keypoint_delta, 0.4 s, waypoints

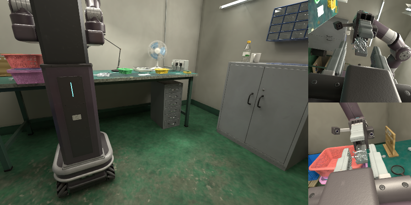R -744 -147 1359, -89 0 -45, -45 0 89, 37. L -779 -138 1340, 89 0 45, -1 -100 2, 50. Base. Camera 963, 1 32 95, 100 -2 0

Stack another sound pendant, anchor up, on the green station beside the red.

R500500500498501505502501497 L517500510499501500499501500 B500500500
